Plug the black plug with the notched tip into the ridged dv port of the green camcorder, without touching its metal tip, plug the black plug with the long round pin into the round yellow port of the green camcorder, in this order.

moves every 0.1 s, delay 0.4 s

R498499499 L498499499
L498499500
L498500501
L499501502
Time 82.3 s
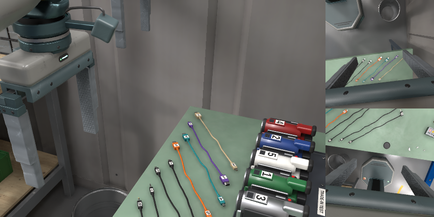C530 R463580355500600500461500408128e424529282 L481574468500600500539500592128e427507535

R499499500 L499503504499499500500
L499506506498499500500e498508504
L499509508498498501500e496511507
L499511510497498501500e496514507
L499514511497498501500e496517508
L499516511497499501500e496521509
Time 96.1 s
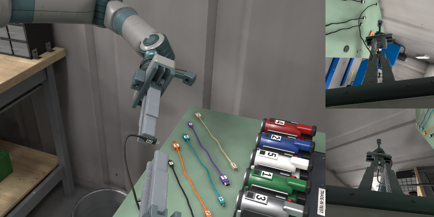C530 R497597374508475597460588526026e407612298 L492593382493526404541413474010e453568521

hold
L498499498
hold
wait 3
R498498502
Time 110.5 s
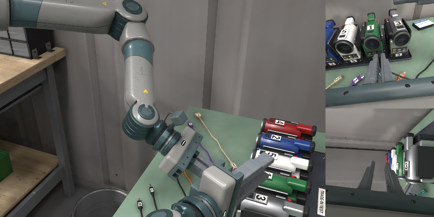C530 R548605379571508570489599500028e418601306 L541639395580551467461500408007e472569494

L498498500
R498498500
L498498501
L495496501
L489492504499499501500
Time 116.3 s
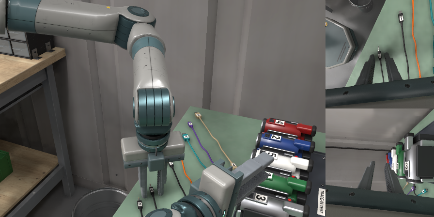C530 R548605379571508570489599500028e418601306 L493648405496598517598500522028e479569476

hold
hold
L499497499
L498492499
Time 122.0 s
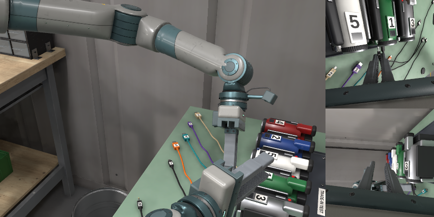C530 R548605379571508570489599500028e418601306 L538638400492580440468441426008e473571490

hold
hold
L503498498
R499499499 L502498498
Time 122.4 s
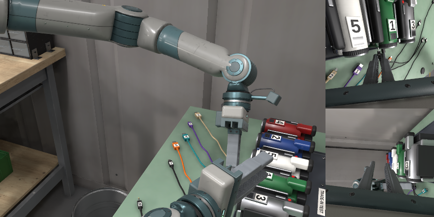C530 R548605379571508570489599500028e418601306 L538638400490580441468441426008e475572487

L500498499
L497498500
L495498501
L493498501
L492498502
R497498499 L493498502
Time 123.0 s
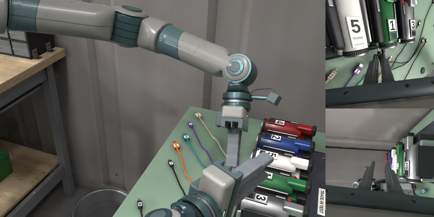C530 R548605379571508570489599500028e418601306 L538638400490580441468441426008e475572487

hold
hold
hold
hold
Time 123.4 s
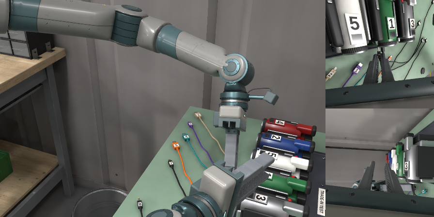C530 R548605379571508570489599500028e418601306 L537638400491580440468441426008e474571490

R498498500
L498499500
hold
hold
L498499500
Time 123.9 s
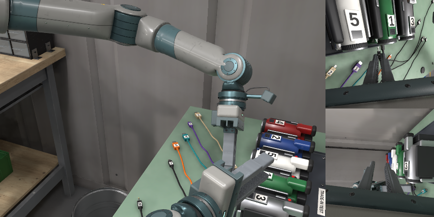C530 R548605379571508570489599500028e418601306 L536638401491580440468441426008e473571491

L498499500
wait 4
Re503500499 Le503501497
Re504502497 Le503503498
R498497499e504504495 L499497500e503506498
Re505505496 Le502509498
Re505506495 Le502511498
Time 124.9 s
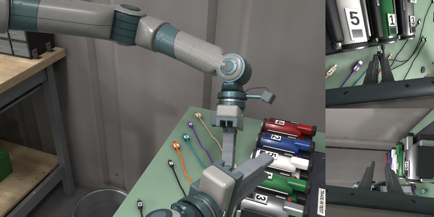C530 R548605379571508570489599500028e418601306 L536638401491580440468441426008e473572491

Re506507494 Le502512499
Re506507493 Le503513499
Re506507492 Le503514499
Re507507492 L498498499e503515499
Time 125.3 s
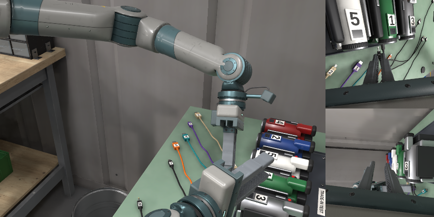C530 R548605379571508570489599500028e419602303 L536638401491580440468441426008e473573492

Re507508493 Le503517499
Re507508493 Le503517498
Re507507493 Le503517498
Re507507494 Le503517498
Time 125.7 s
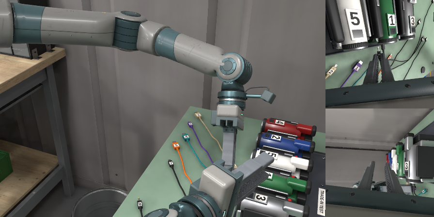C530 R548605378572508569489599500028e421604300 L536638402491580440468441426008e473576493

Re506507495 Le503516497
Re506507496 Le503516497
Re506507496 Le503515497
Re506507496 Le503516497
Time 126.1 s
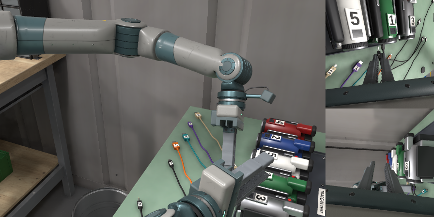C530 R548605379571508570489599500028e422606296 L536638401492580440468441426008e474582494

Re506507496 Le503517496
R498499500e505507497 Le503517496
Re505507498 Le503515496
Re504507500 L499499500e503513496
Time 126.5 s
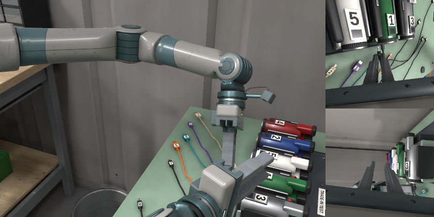C530 R548605379571508570489599500028e424608293 L536638401491580440468441426008e474586494

Re503506501 Le503511496
Re502506502 Le503508495
hold
Re501505502 Le502505496
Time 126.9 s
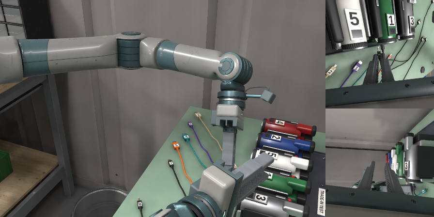C530 R548605379571508570489599500028e426609291 L536638401491580440468441426008e475592494

hold
hold
hold
hold
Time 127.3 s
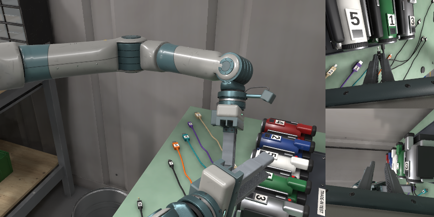C530 R548605379571508570489599500028e426610290 L536638401491580440468441426008e475594494

L499499499501502502500
L499500499502503504500
L501499498503506507500
L501499497504507509500
L501498497504507509500
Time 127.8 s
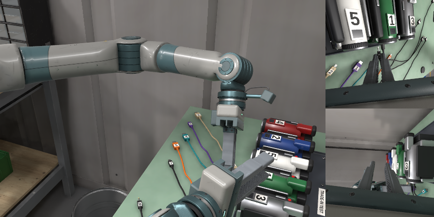C530 R548605379571508570489599500028e426610290 L536638401491580440468441426008e475595494

L500499497503505507500
L499499498502503504500
hold
hold
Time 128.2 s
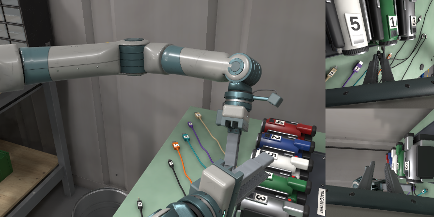C530 R548605379571508570489599500028e426610290 L537638401483580443468441426008e478594487

L498498500
hold
R498499499
hold
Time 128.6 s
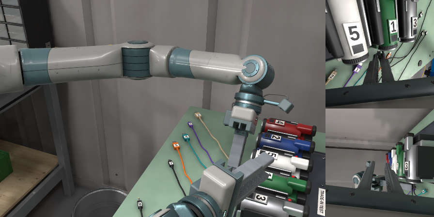C530 R548605379571508570489599500028e426610290 L537638401475580446469441426008e481593480

hold
L499499499
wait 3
L499498499
L500498499500501500500
L502498498
L504498497
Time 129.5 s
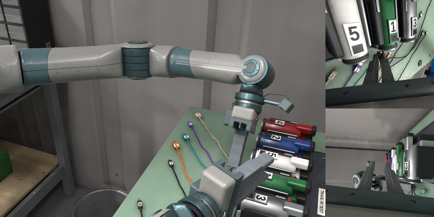C530 R548605379571508570489599500028e426610290 L537638401475581446469441426008e481593480

L505499497
L504499498
hold
hold
hold
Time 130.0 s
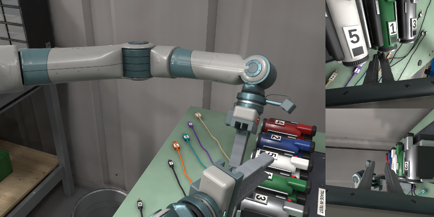C530 R548605379571508570489599500028e426610290 L538638400474580446468441426008e481593478

L502499498
L504499497
L507499496
L508499495
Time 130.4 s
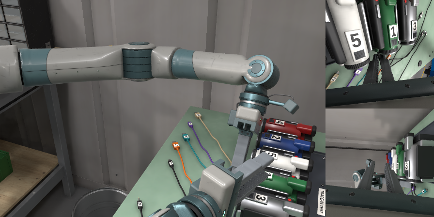C530 R548605379571508570489599500028e426610290 L539638400474581447468441426008e482593477

L508499495
L509499494
L506499496
L503499498
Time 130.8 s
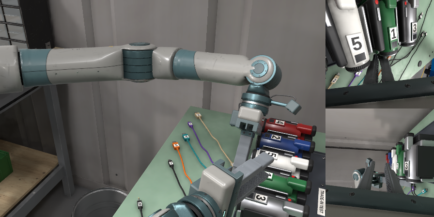C530 R548605379571508570489599500028e426610290 L540638400473580447468441426008e482593475

R500500499 L500499499
L497499500
hold
hold
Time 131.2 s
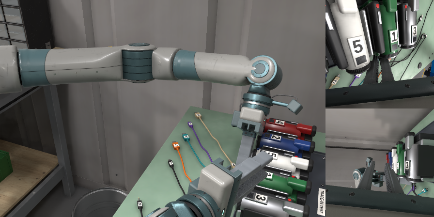C530 R548605379571508570489599500028e426610290 L541638399475581446469441426008e483593473

R497498500
L497499499
hold
hold
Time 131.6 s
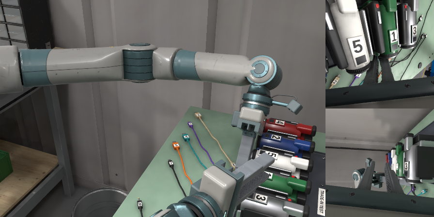C530 R549605379571508570489599500028e426610290 L541638399475581446468441426008e483593474

L497499499500501500514
hold
hold
L498498500
R497498498 L498497501
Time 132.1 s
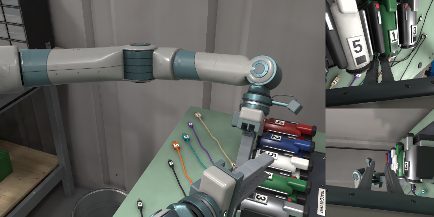C530 R548605379571508570489599500028e426610290 L541638399475581446468441426008e483593475

R495497497 L498496502
R492495494 L496491505501499500500
R488493490 L494485510503499499500e499489506
R484491486 L489475517506500498500
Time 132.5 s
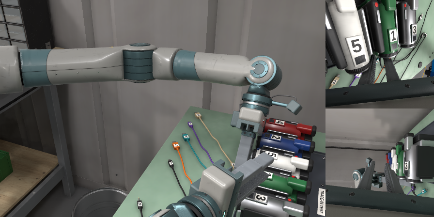C530 R548605379571508570489599500028e426610290 L541638399475581446468441426022e482593475

R482490484 L483466524509500496500
R481490483 L478458527512500495500
R481490484 L476456530514500494500
R483492487 L478461526513500495500
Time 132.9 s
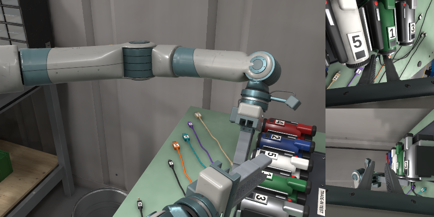C530 R546604376571508570489599500028e425609287 L540635401475582448468442425022e482592476

R487494489 L482470520511500496500
R492496494 L488481512507500498500e498485503
R495497497
hold
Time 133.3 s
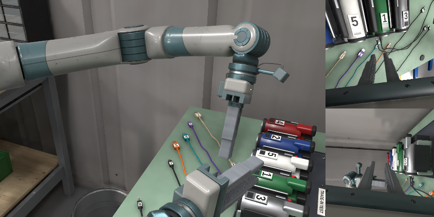C530 R541601371572508569489599500028e421606279 L534623410481589459465455418022e479583485

hold
hold
hold
hold
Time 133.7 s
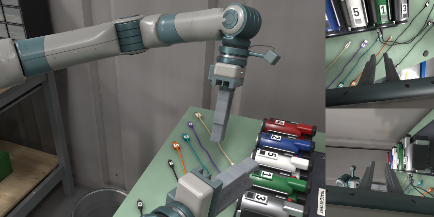C530 R538600369571508570489599500028e419604276 L531616414484593466464462415022e477578489

hold
hold
hold
hold
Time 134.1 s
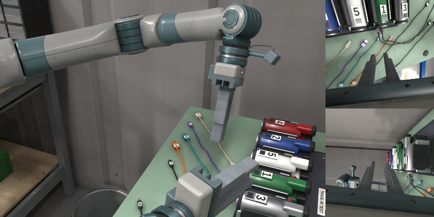C530 R538600369571508570489599500028e419604276 L531617415483592466464462415022e477577489

hold
hold
hold
hold
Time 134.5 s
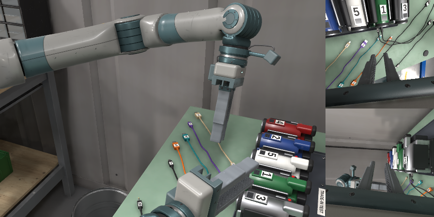C530 R538600369571508570489599500028e419604276 L531617415483592466464462415022e477577489

done
